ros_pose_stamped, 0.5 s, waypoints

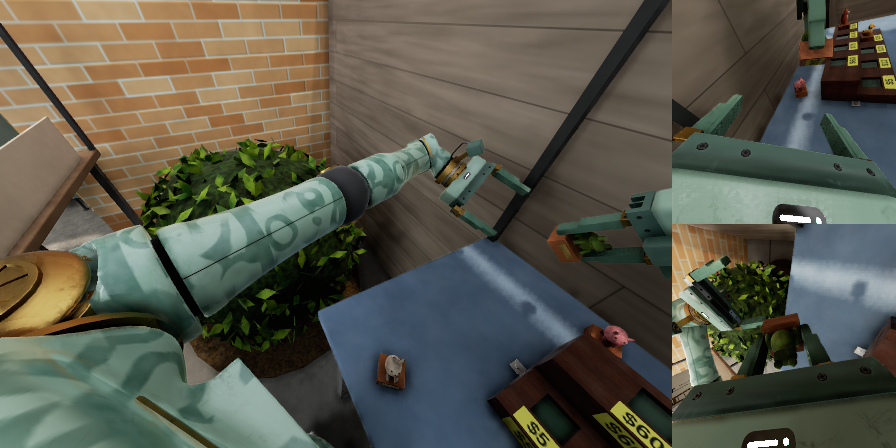R 615 -116 1005, 22 61 -76, -3 -77 -63, 46. L 686 -15 977, -2 -95 -31, -86 18 -47, 110. Base. Camera 174 50 1281, 58 44 -68, 60 -80 0
right_pose: {position: {x: 0.6154, y: -0.1164, z: 1.0051}, orientation: {x: -0.936, y: 0.051, z: -0.100, w: 0.332}}
right_gripper: {position: 0.0456}
left_pose: {position: {x: 0.6859, y: -0.0146, z: 0.9774}, orientation: {x: 0.397, y: -0.706, z: 0.504, w: 0.299}}
left_gripper: {position: 0.1100}
base: {forward: 0.0000, left: 0.0000, turn_left: 0.000}

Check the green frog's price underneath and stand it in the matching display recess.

right_pose: {position: {x: 0.5321, y: -0.2341, z: 0.9802}, orientation: {x: -0.976, y: 0.182, z: -0.018, w: 0.115}}
right_gripper: {position: 0.0356}
left_pose: {position: {x: 0.6858, y: -0.0145, z: 0.9773}, orientation: {x: 0.397, y: -0.706, z: 0.504, w: 0.300}}
base: {forward: 0.0001, left: 0.0000, turn_left: 0.000}
